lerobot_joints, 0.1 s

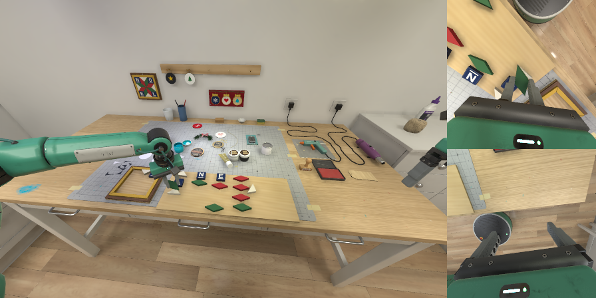R joints 100 90 -75 113 -80 113 -155, 408 -525 262, 0 0 -100, 0 -100 0, 110. L joints 96 49 -103 112 -89 81 93, 535 225 76, 0 0 -100, -51 86 0, 29. Torso joints 619. Base. Camera 141 2 561, 79 3 -61, 3 -100 0
{"right_j1.pos": 100.4, "right_j2.pos": 89.8, "right_j3.pos": -75.5, "right_j4.pos": 112.9, "right_j5.pos": -79.9, "right_j6.pos": 113.0, "right_j7.pos": -155.0, "right_grip.pos": 100, "left_j1.pos": 96.4, "left_j2.pos": 49.4, "left_j3.pos": -102.8, "left_j4.pos": 112.3, "left_j5.pos": -89.2, "left_j6.pos": 80.8, "left_j7.pos": 93.2, "left_grip.pos": 26, "t1.pos": 619.5, "forward.pos": 0.0, "left.pos": 0.0, "turn_left.pos": 0.0}

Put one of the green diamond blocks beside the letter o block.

{"right_j1.pos": 100.4, "right_j2.pos": 89.8, "right_j3.pos": -75.5, "right_j4.pos": 112.9, "right_j5.pos": -79.9, "right_j6.pos": 113.0, "right_j7.pos": -155.0, "right_grip.pos": 100, "left_j1.pos": 95.9, "left_j2.pos": 53.1, "left_j3.pos": -102.3, "left_j4.pos": 108.0, "left_j5.pos": -88.9, "left_j6.pos": 81.6, "left_j7.pos": 63.8, "left_grip.pos": 21, "t1.pos": 619.6, "forward.pos": -0.1, "left.pos": 0.1, "turn_left.pos": 0.0}
